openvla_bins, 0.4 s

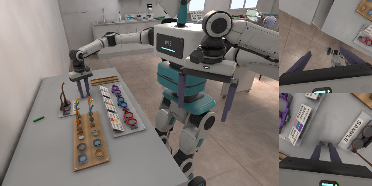R -349 12 1075, 3 88 48, -74 35 -57, 31. L 200 54 542, 3 88 48, -81 -26 52, 128. Base. Camera 534, -3 -88 -48

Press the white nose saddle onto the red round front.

128 128 128 128 128 128 0 128 128 128 128 128 128 255 128 128 128
